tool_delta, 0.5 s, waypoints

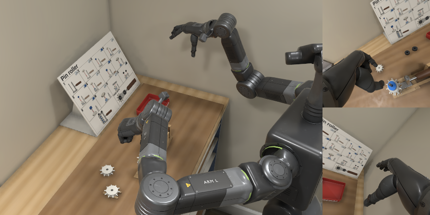R 98 769 1322, -30 92 24, -72 -38 57, 96, tips 15 -12 123, 21 106 124, 4 106 125, -13 107 122, -28 104 102. L -85 908 913, 5 99 15, 92 1 -38, 29, tips 15 -16 124, 16 -77 125, 6 -43 74, -10 -40 66, -22 -40 59. Base. Camera 1100, 1 64 77, 100 -1 0

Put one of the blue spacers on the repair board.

R500501501500500500500t500500500i500500500r500500500 L503534554499500500501t500501500i500500500m500500499r500500500l500500500 B500500500
